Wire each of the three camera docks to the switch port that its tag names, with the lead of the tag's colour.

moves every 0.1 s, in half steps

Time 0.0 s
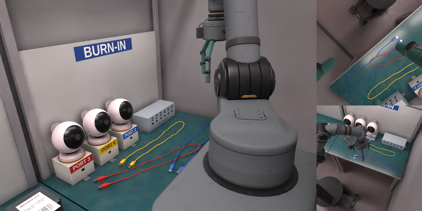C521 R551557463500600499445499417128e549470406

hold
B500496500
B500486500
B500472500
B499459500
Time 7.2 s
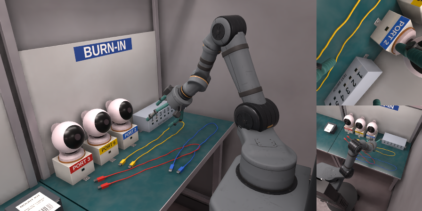C521 R493615507438568539434482427128e558515451

R432498411474486532500
R447496421477488524500
R462496435482490518500
R474496452487492514500e499508502
R486498473489496508500
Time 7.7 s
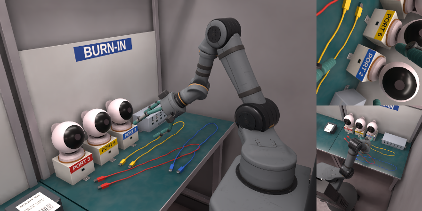C521 R480614488422559521447456428128e555517452

R495498491
hold
R500500500
hold
R502500501
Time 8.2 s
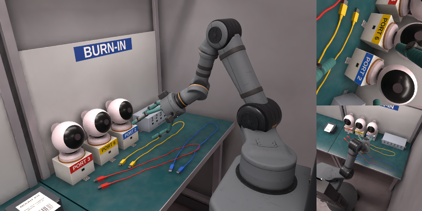C521 R480613486421559519448453429128e555517452

hold
R498502499500498500460
R496504498496496500460
R495508496489494499460
R492514494484490497460
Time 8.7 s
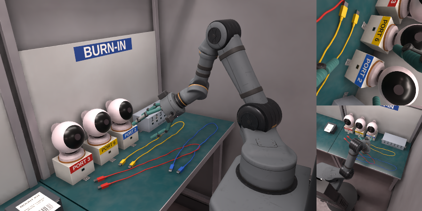C521 R479614486421559515449451429115e555518454

R487518489480486495460
R486524489476482495460
R485526486471480495460
R485528486470480494460
R485528484468480493465
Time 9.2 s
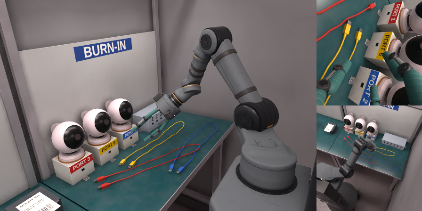C521 R475620483424563488458437435070e550525464

R485528484468480493500
R485528484470480494500
R485528484470480494500
R484528483470482494500
R477528482470482492500
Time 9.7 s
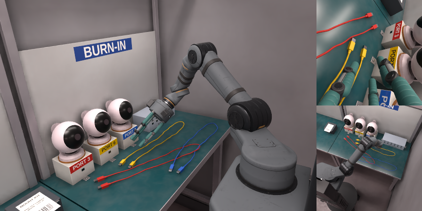C521 R471628478433559456465422448044e541540477

R472528480472482493500
R470526479476484495500
R474522481479488497500
R480516486486492498500
R486510491492496498500
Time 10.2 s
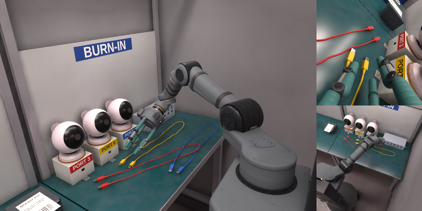C521 R465634473443551435467414461044e530557483

R493504497497498501500
hold
hold
R494504495500502500490
R486510489
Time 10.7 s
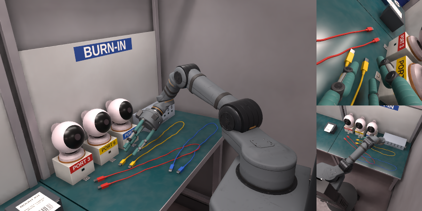C521 R463635473443550434468413462044e528559483

R477518484500502500500
R476522482500504500500
R479524483
R486522489
R492516494
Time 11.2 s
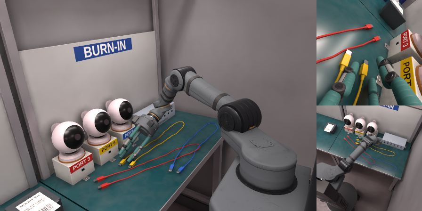C521 R458640468442550435467413463039e524561482

R496510498500500500482
R500506500
R501506503500500500478
hold
R500502500
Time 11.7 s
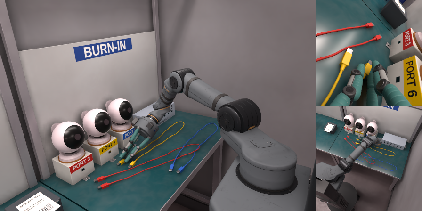C521 R458642468442550435467413463018e524563482

hold
hold
hold
hold
R501494498
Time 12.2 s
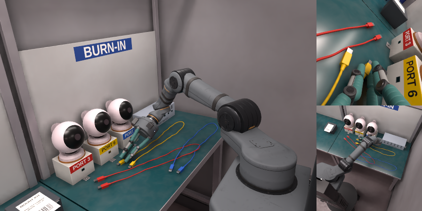C521 R458642468442550435467413463017e524563482

R501486498
R500474500
R500466500
R500470500500500500500
R500478500
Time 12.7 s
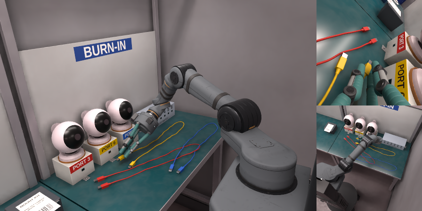C521 R458636468442550436467413463017e525558481

hold
hold
R498500499
hold
hold
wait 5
